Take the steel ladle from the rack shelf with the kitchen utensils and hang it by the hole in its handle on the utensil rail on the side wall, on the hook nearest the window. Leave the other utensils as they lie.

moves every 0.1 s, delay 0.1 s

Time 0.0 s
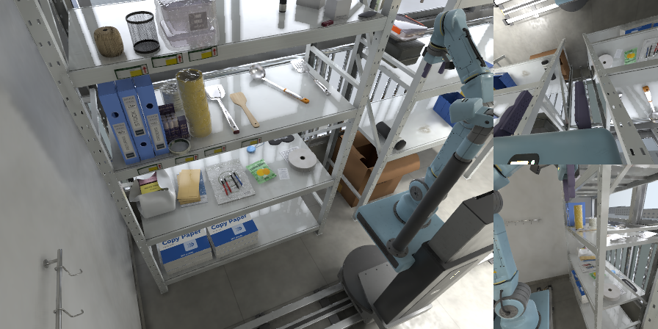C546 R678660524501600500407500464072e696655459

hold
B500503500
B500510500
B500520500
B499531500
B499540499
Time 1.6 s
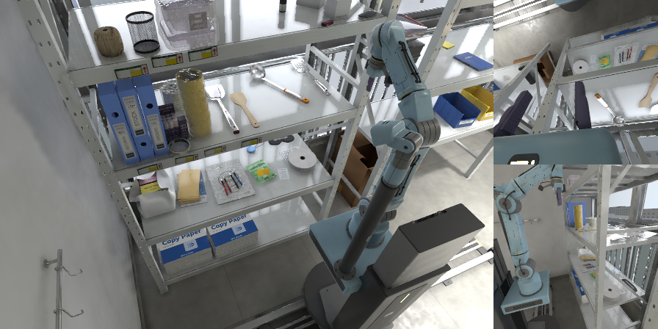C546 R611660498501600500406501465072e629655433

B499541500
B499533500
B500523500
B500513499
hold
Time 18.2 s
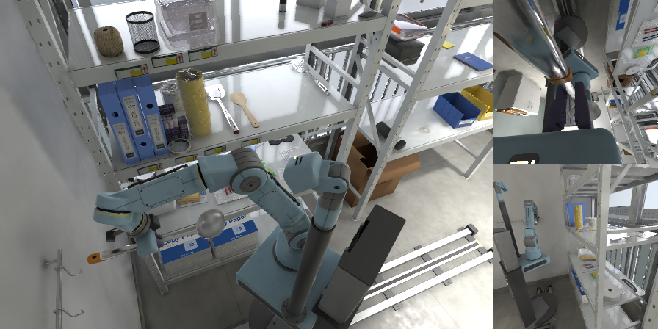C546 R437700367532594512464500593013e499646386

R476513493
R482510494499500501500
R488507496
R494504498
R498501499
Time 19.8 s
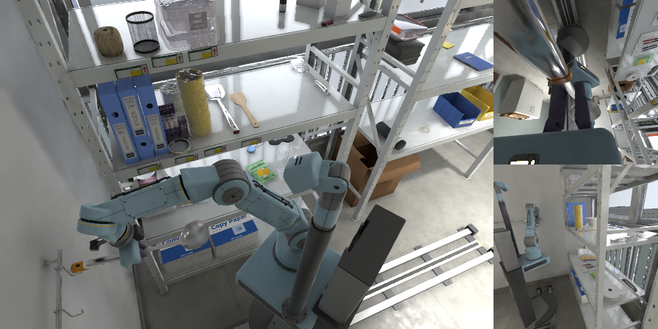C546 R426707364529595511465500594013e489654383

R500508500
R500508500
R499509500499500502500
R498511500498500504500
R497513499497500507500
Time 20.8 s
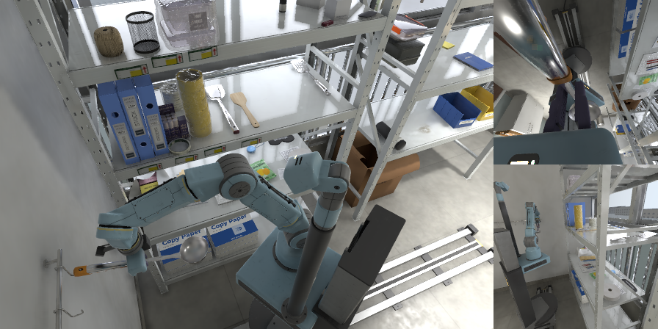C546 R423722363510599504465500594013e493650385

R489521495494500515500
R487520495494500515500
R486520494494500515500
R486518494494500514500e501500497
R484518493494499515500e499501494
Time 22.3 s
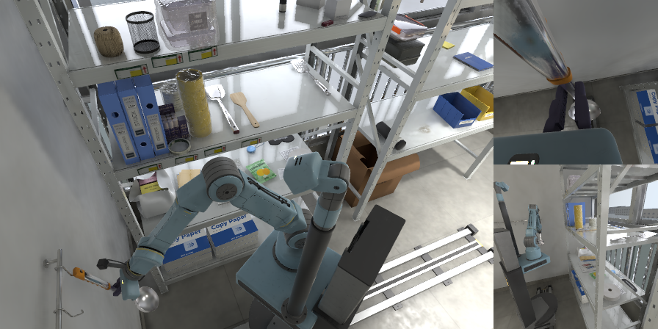C546 R394749352431568474465500594013e483657389

R478503491494500514500e474523521
R482502491495500512500e478522520
R486501496496500509500e483518515
R493500497498499505500e491510508
Re497504503
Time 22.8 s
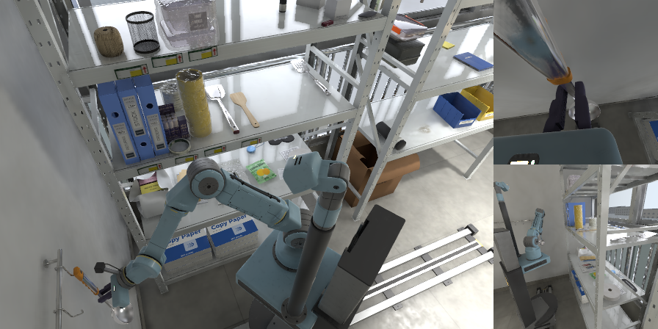C546 R383751348417547469465500594013e471669399

hold
hold
R500502500
R500505500500500500510e496505504
R499504500500500500504e495506507
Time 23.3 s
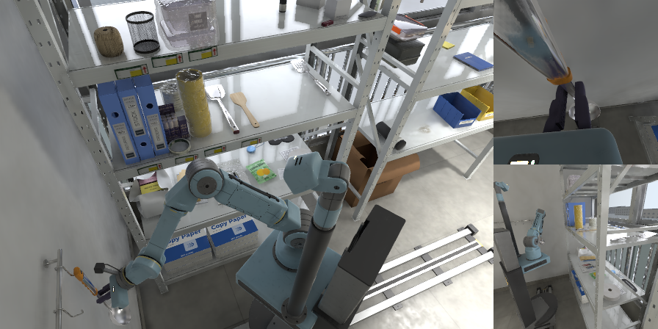C546 R383751348417546468464500593013e470670400

Re497504507
R500500501
R500500501500500500513
hold
R500500501500500500516e499502505
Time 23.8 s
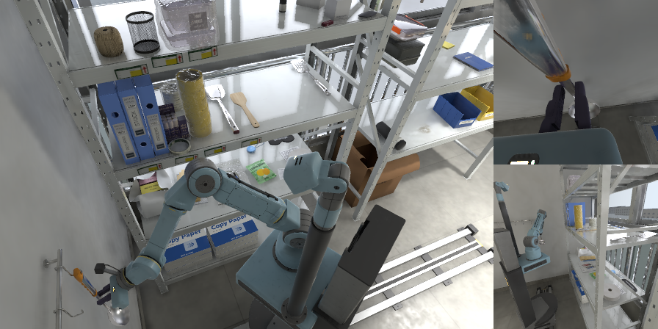C546 R383752348417546468464500593018e468672403

R503499503e499501510
R507498506500500500507e501499511
R515497509
R522495512500500500506
R530493515e515487520
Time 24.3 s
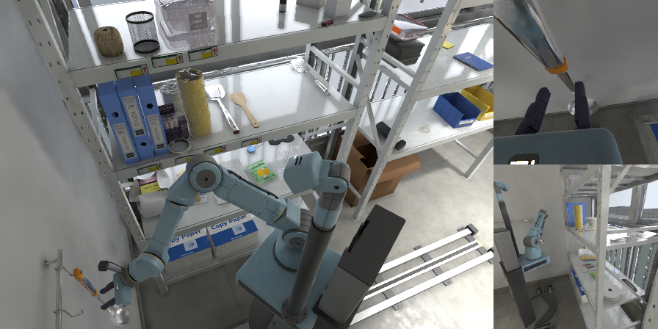C546 R386751350417546468464500593041e470671408

R537492517500500500504e516488528
R540492518e519485525
R539492516e520485520
R531494511e516489514
R519496508
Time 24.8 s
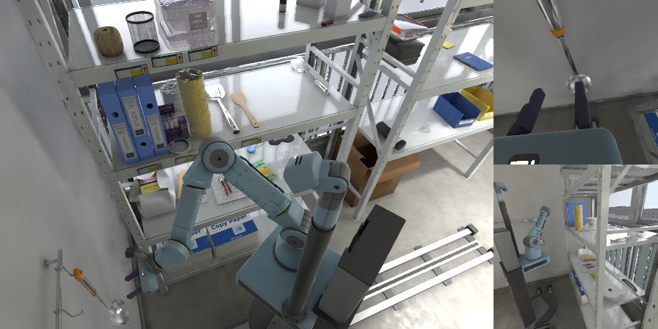C546 R406747359417546468464500593050e479663419

R508499503
hold
hold
hold
hold
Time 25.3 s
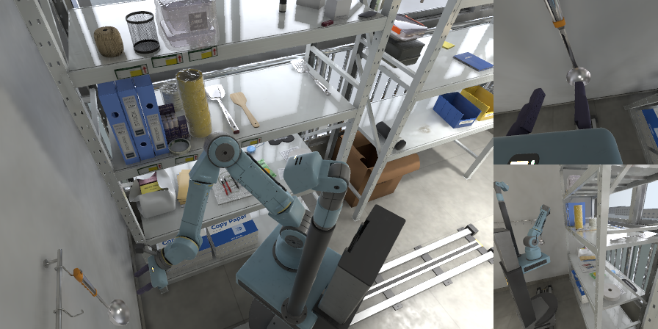C546 R411746361417546468464500593050e482661422

hold
hold
hold
hold
hold
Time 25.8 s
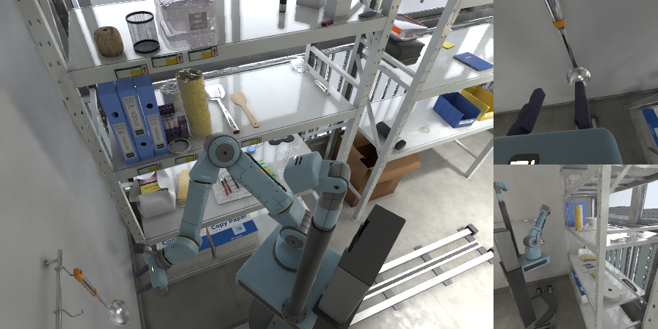C546 R411746361417546468465500593050e482661421

done
